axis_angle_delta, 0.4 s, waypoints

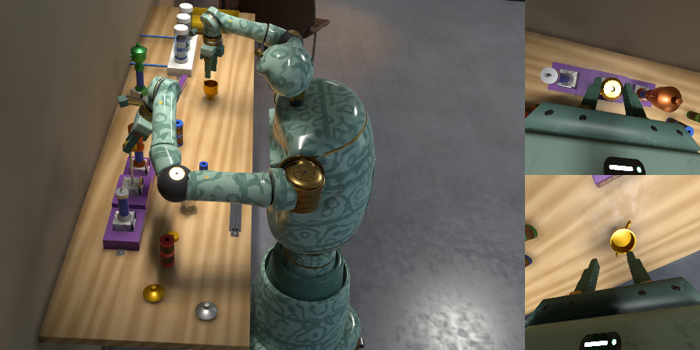R 380 -600 136, 0 0 -100, -31 -95 0, 50. L 578 4 227, 50 0 -87, 0 -100 0, 39. Base. Camera 289 1364 1259, -6 -77 -63, -100 0 9

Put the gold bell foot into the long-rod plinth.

right position: 0.0 0.0 0.0
left position: -0.1 0.0 -7.3; gripper: 2.9
base: 0.0 0.0 0.0
